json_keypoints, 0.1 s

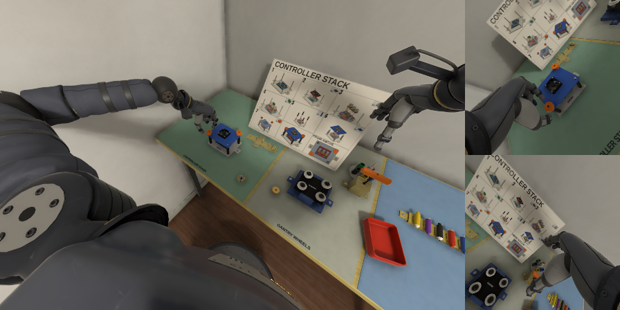R 524 -158 1093, 0 0 -100, 100 0 0, 96, tips 15 -12 123, 21 106 124, 4 106 125, -13 107 122, -28 104 102. L 486 334 916, 1 0 -100, -87 50 -1, 21, tips 15 -22 125, 15 -72 125, 6 -43 74, -10 -40 66, -21 -40 59. Head 27 53. Camera 116 33 1358, 53 27 -80, 45 -89 0
{"right": {"points": [523.8, -157.9, 1212.9, 465.7, -157.9, 1093.0, 581.7, -158.0, 1092.9], "thumb": [15.0, -12.0, 123.1], "index": [21.1, 105.6, 124.2], "middle": [4.0, 106.3, 125.3], "ring": [-12.5, 106.7, 121.6], "little": [-28.1, 104.3, 102.2]}, "left": {"points": [484.9, 334.4, 1035.6, 468.4, 344.3, 915.4, 503.7, 324.0, 915.8], "thumb": [14.7, -21.7, 124.6], "index": [15.3, -71.6, 125.4], "middle": [5.8, -43.2, 74.4], "ring": [-9.9, -40.4, 66.0], "little": [-21.0, -39.5, 59.3]}, "head": [0.471, 0.931]}

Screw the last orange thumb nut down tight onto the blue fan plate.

{"right": {"points": [524.0, -157.7, 1212.9, 465.9, -157.6, 1093.0, 581.9, -157.8, 1092.9]}, "left": {"points": [486.5, 333.0, 1035.7, 466.9, 339.1, 915.8, 505.9, 328.1, 915.7], "thumb": [14.8, -22.1, 124.4], "index": [14.8, -72.2, 125.6], "middle": [5.7, -43.3, 74.5], "ring": [-10.0, -40.0, 65.3], "little": [-20.7, -39.5, 59.3]}}
